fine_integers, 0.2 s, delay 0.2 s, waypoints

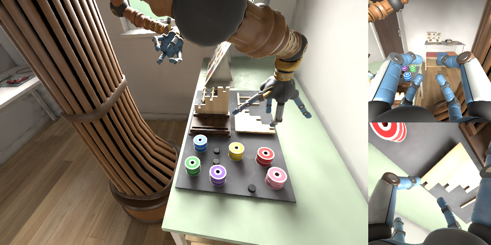R 703 -90 96, -1 0 -100, 4 100 0, 65, tips 0 -43 178, 146 0 157, 0 42 179, -138 0 165. L 243 109 308, -5 -100 0, -71 3 71, 55, tips 0 38 179, 37 0 179, 0 -37 179, -37 0 179. Base. Camera 470 -690 602, -17 73 -66, 99 13 -11
70313,-9003,9629,-553,-31282,4,6531,0,-4263,17830,14614,1,15746,7,4228,17866,-13771,3,16470,24291,10888,30759,14653,-6466,5777,5539,0,3766,17884,3733,0,17900,-2,-3733,17900,-3734,0,17899,0,0,0

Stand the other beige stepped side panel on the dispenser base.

70636,-9117,7841,-856,-31393,-4,6542,0,-4272,17829,14625,1,15769,7,4239,17861,-14585,3,15822,24271,10988,30717,14659,-6531,5811,5628,0,3811,17851,3782,0,17929,-2,-3782,17930,-3782,1,17929,-2,-72,-4
